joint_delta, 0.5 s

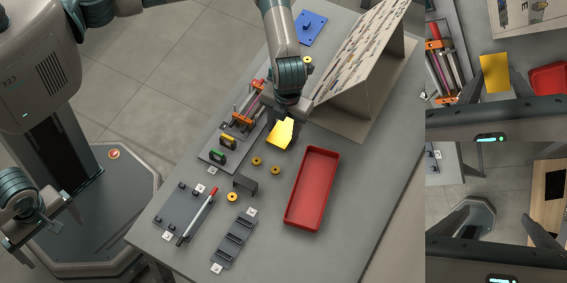R joints 98 50 -80 133 -76 98 -96, 436 -221 1024, 0 0 -100, 0 -100 0, 128. L joints 86 62 -89 102 88 -88 -38, 585 410 897, 0 0 -100, 98 21 0, 59. Torso joints 670. Base. Camera 1054 -259 2198, -39 34 -86, 72 69 -5

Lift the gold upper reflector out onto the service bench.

L499501500499501501498512 B500500500
